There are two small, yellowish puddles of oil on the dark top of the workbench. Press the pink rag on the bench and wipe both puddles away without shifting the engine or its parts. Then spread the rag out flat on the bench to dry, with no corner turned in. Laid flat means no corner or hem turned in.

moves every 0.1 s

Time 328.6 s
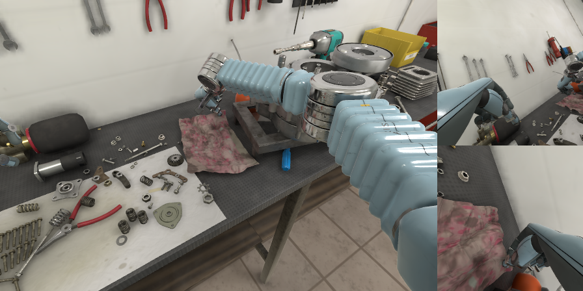C541 R497607415553584510446524581000t518574626i519589626m507569567r490565558l478562551e544548326 L408566321529583548511547412003t517431629i516392627m507431582r490437572l480440562e380566196 E481541

R500508502496500500500
R501505501
hold
hold
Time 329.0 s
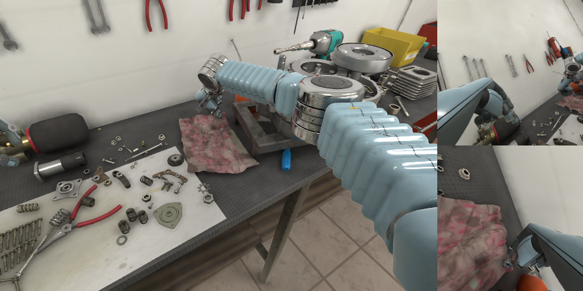C541 R497610415553585507446527580000t518574626i519589626m507569567r490565558l478562551e541549326 L408566321529583548511547412003t517431629i516392627m507431582r490437572l480440562e380566196 E481541

hold
R500500500t500516494i503484494m500500501r500500501l501500501
Rt499508498i500497498m500500503r500499506l501500503
Rt498499502i498513501m500500507r500499512l502499509
Rt499499502i498518501m500500508r500500508l501499507
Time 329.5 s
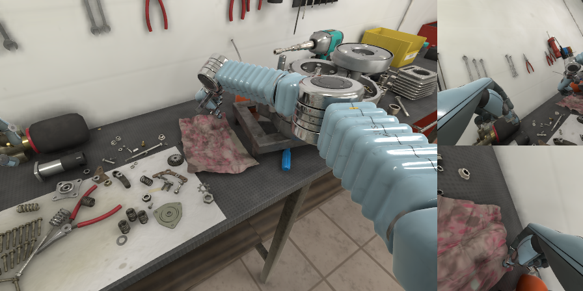C541 R497610415553585507446527580000t517574627i518595627m507570570r491563566l479561557e541549326 L408566321529583548511547412003t517431629i516392627m507431582r490437572l480440562e380566196 E481541

Ri497519500m500500507r500500504
Rt499497500i499510500m500500506r500500503l500500502
Rt499499500i500503500m500499505r500499504l501500502
Ri500499500r500500503l501500502
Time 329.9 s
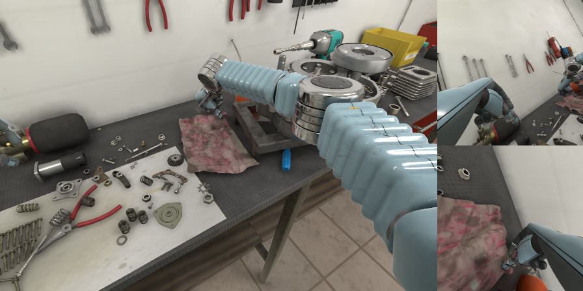C541 R497610415553585507446527580004t517570629i516609627m507571576r491563570l479561560e541549326 L408566321529583548511547412003t517431629i516392627m507431582r490437572l480440562e380566196 E481541

Rm500500503r500500502l501500502
R500500500499500500500i500499500
Rl501500502
hold
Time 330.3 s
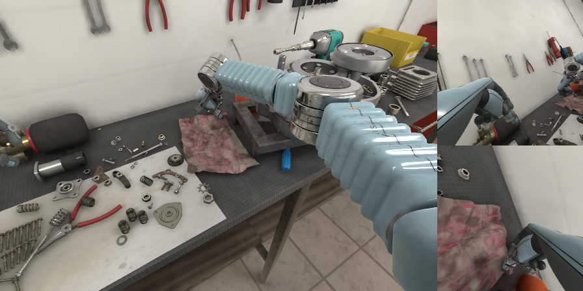C541 R497610415553585506446528580005t517569629i516609627m507572576r491563572l480561563e540549326 L408566321529583548511547412003t517431629i516392627m507431582r490437572l480440562e380566196 E481541

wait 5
Ri500499501
hold
hold
Ri500499500
hold
hold
hold
R500500499
